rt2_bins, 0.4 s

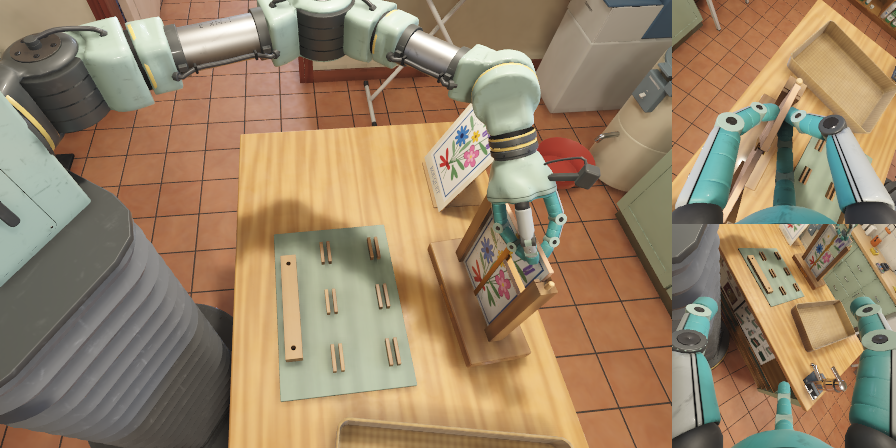R 329 -236 373, 24 80 -55, 96 -27 2, 142, tips 0 -82 147, 71 41 147, -71 41 147. L 684 390 274, 56 -40 -72, 3 -86 51, 4, tips 0 8 146, 13 -6 147, -7 -2 145. Base. Camera 565 -2 802, -25 48 -84, 88 48 1

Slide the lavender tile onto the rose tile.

0 128 128 128 128 128 128 0 128 128 128 128 128 128 128 128 128 128 127 111 141 128 136 255 128 129 128 130 126 129 127 127 129 128 128 128
